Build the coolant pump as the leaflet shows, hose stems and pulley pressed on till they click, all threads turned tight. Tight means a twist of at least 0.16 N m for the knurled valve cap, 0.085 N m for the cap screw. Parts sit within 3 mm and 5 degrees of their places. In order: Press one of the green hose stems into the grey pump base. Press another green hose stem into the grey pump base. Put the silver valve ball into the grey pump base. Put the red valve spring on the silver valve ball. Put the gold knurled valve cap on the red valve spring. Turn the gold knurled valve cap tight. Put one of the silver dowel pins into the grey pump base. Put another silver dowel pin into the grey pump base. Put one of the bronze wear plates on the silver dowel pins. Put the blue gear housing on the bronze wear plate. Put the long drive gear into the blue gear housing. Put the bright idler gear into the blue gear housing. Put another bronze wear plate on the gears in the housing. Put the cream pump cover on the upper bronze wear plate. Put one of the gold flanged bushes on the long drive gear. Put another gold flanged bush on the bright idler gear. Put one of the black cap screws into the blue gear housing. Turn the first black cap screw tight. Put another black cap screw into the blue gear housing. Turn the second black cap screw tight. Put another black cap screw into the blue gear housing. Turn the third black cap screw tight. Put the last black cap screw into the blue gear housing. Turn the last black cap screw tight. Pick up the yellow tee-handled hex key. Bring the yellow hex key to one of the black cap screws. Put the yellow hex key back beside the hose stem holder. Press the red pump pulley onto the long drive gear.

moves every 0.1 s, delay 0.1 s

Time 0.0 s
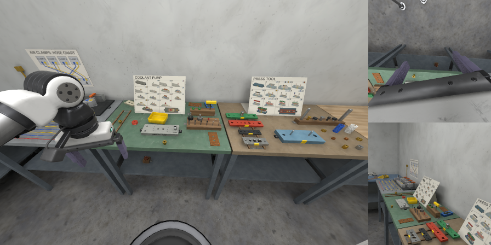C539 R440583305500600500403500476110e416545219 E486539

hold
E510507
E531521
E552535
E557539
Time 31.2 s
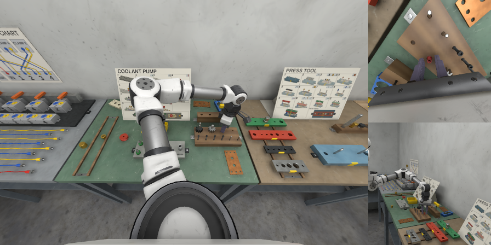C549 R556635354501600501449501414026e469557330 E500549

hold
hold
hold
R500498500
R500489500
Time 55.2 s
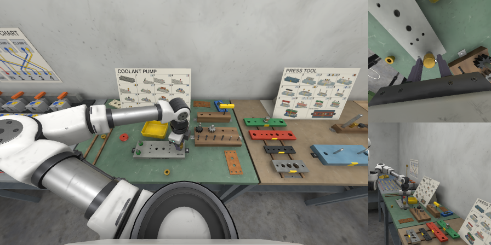C549 R496629326500600500527500596037e420549280 E500549

R500500500500514500500
R500500500500544500500
R500500501500557500500
R500500501500560500500
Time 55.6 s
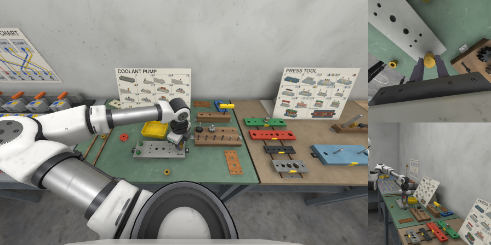C549 R496629326500600500569500573029e420552280 E500549

R500500500500560500500e497514501
R500500500500560500500
R500500500500560500500
R500500500500560500500
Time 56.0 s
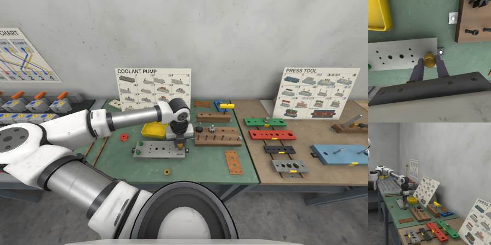C549 R496629326500600500600500492029e418557280 E500549

R500500500500560500500
R500500500500560500500e498513501
R500500500500559500500
R500500500500559500500
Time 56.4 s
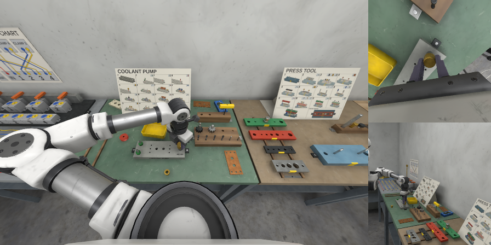C549 R496629326501600500556500417029e418562280 E500549

R500500500500560500500
R500500500500560500500
R500500500500560500500
R500500500500560500500
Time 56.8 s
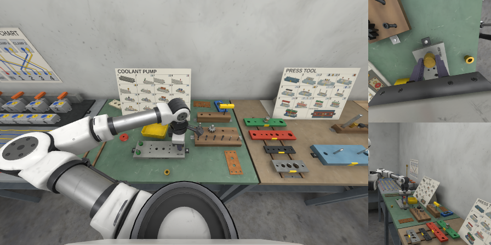C549 R496629326501600500471500404029e417565280 E500549

R500500500500560500500e499511501
R500500500500560500500
R500500501500560500500
R500500501500560500500
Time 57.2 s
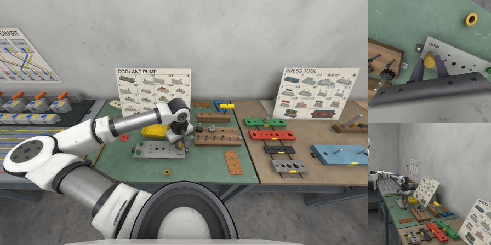C549 R496629326500600500412500453029e417568281 E500549

R500500501500559500500
R500500501500559500500
R500500501500560500500e500507501
R500500501500557500510
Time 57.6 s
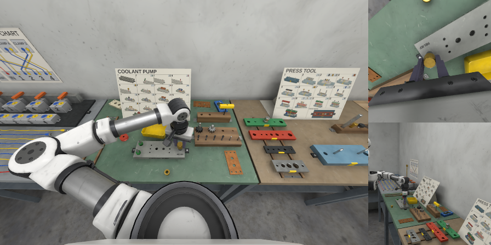C549 R496629326500600500408500538029e417570281 E500549

R500500501500542500508
R500500501500525500500
R500500501500511500500
hold
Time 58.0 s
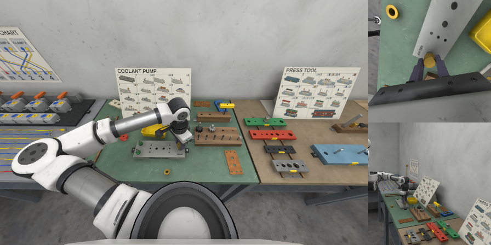C549 R496628326500600500441500581039e417572281 E500549

hold
hold
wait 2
R500500500500475500500
R500500500500451500500
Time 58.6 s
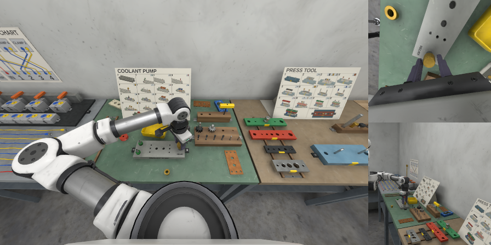C549 R496628326500600500438500578037e417571281 E500549

R500500500500441500500e499498499
R499500499500440500500
R500500499500440500500
R500500500500441500500
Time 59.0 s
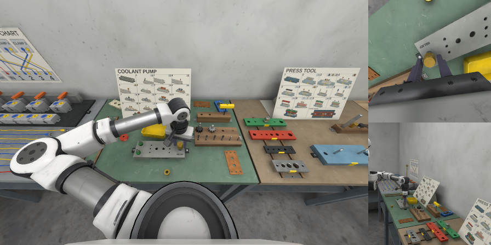C549 R496629326500600500401500514037e417571281 E500549

R500500500500441500500
R500500500500440500500
R500500500500440500500
R500500500500440500500
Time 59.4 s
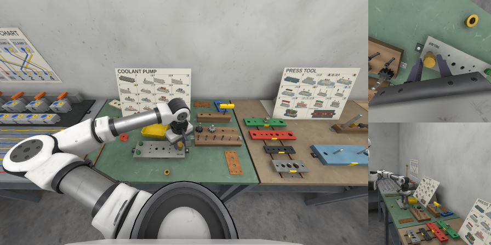C549 R496629326500600500427500432037e417567281 E500549

R500500500500440500500
R500500500500440500500
R500500500500440500500e499495498
R500500500500441500500
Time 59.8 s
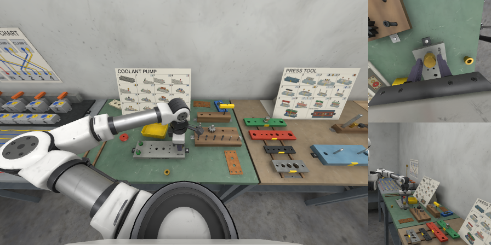C549 R496629326500600500519500402037e417563280 E500549

R500500500500441500500
R501500500500440500500
R501500500501440500500
R500500500500440500500
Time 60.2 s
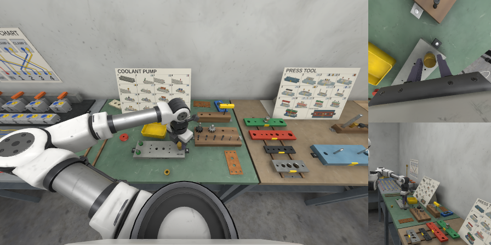C549 R496629326501600500588499453037e418559280 E500549

R500500500500440500500e500494499
R500499500500440500500
R500500500500441500500
R500500500500441500500
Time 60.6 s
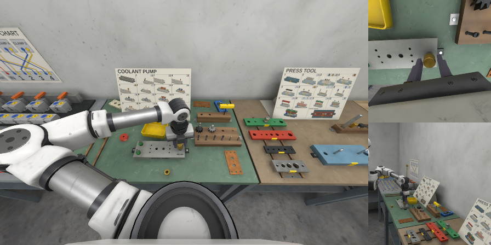C549 R496629326500600500596499529037e419556280 E500549

R500500500500440500500
R500500500500443500463
R500500500500458500500
R500500500500480500500
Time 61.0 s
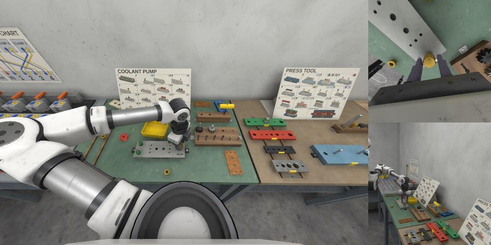C549 R496629326500600500532500595037e420550280 E500549

R500500500500514500500
R500500500500544500500
R500500501500557500500e496514501
R500500501500560500500
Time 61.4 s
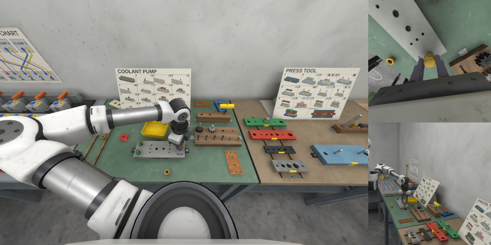C549 R496629326500600500560500580028e419553280 E500549

R500500501500560500500
R500500501500560500500
R500500501500560500500
R500500500500560500500e497513500
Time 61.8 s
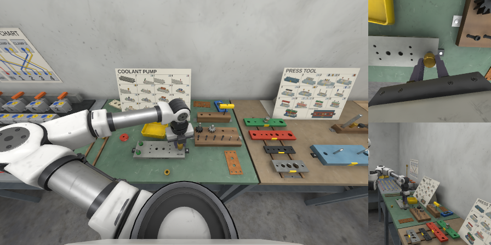C549 R496629326500600500599500514028e419556280 E500549

R500500500500560500500
R500500500500560500500
R500500500500560500500
R500500500500559500500
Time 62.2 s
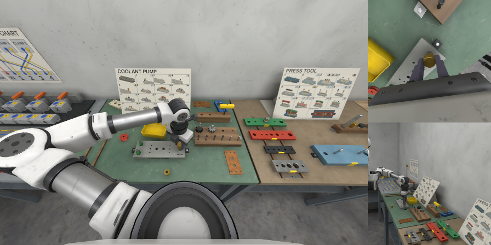C549 R496629326500600500573500432028e418561280 E500549

R500500500500559500500
R500500500500560500500e499511501
R500500500500560500500
R500500500500560500500
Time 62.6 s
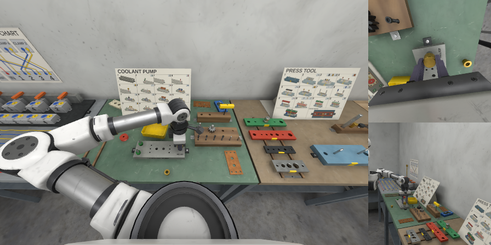C549 R496629326500600500482500402028e417566280 E500549

R500500500500560500500
R500500500500560500500
R500500500500560500500e501509502
R500500500500560500500
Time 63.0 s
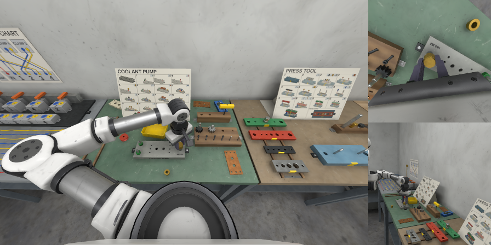C549 R496629326500600500412500453028e417569281 E500549

R500500500500560500500
R500500500500560500500
R500500500500560500500
R500500501500556500510
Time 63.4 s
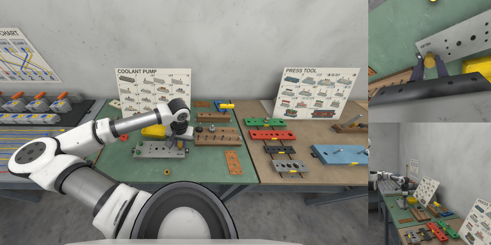C549 R496629326500600500408500539028e417571281 E500549

R500500501500541500509
R500500501500524500500
R500500501500511500500
R500500500
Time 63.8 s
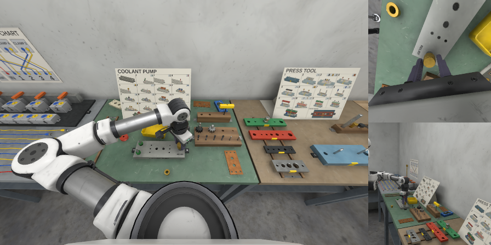C549 R496629326500600500440500580038e417572281 E500549

hold
R500500500500500500500
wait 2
R500500500500475500500e500501500
R500500499500451500500
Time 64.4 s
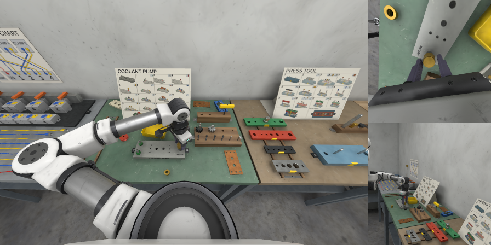C549 R496629326500600500441500581037e417572281 E500549

R499500499500441500500
R499500500500441500500
R500500500500441500500
R501500500500440500500e499498500
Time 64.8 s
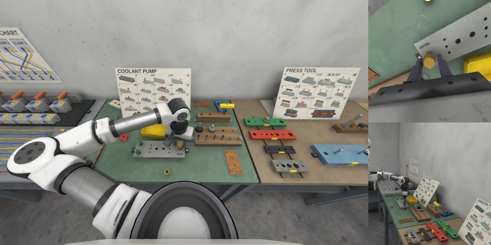C549 R496629326500600500401500514037e417570281 E500549

R500500500500440500500
R500500500500440500500
R500500500500441500500
R500500499500441500500
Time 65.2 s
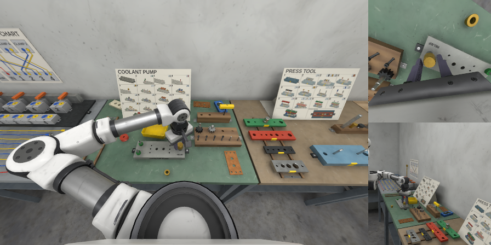C549 R496630326500600500435500424037e417568281 E500549

R500500499500440499500
R500500500500440499500
R500500500500441500500
R500500500500441500500
